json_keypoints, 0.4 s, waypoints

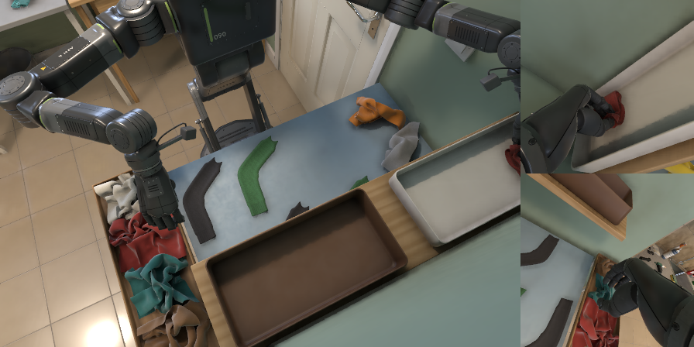R 470 -336 318, 0 0 -100, 98 -18 0, 30, tips 15 24 124, 21 70 125, 4 69 125, -12 70 122, -27 72 109. L 717 414 390, 26 1 -96, -96 -4 -26, 4, tips 14 -38 124, 23 -55 127, 4 -57 125, -13 -49 122, -28 -51 109. Base. Camera 767 -240 1043, -37 15 -92, 45 90 -3
{"right": {"points": [469.3, -335.5, 438.0, 445.0, -331.1, 317.9, 494.1, -340.1, 318.1], "thumb": [14.5, 24.5, 124.5], "index": [21.2, 69.6, 125.1], "middle": [3.9, 69.1, 125.1], "ring": [-12.2, 69.6, 121.9], "little": [-27.1, 71.7, 109.3]}, "left": {"points": [685.4, 412.7, 506.1, 705.7, 413.7, 387.3, 728.3, 414.6, 393.5], "thumb": [13.8, -37.8, 124.3], "index": [23.0, -55.3, 126.8], "middle": [3.9, -57.4, 125.0], "ring": [-12.7, -49.1, 121.5], "little": [-28.2, -51.0, 109.3]}, "base": [0.0, 0.0, 0.000]}

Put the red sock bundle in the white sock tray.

{"right": {"points": [469.4, -335.1, 438.2, 445.0, -330.4, 318.1, 494.2, -340.0, 318.2], "thumb": [14.6, 24.1, 124.5], "index": [21.1, 69.7, 125.1], "middle": [4.0, 69.2, 125.0], "ring": [-12.2, 69.7, 121.9], "little": [-27.1, 71.9, 109.3]}, "left": {"points": [679.9, 412.8, 506.2, 686.4, 413.4, 383.7, 735.5, 415.2, 396.9], "thumb": [15.7, -23.8, 124.5], "index": [20.7, -70.6, 124.5], "middle": [4.0, -69.9, 125.8], "ring": [-12.3, -68.2, 121.8], "little": [-28.2, -69.0, 109.3]}, "base": [0.1, 0.0, 0.000]}
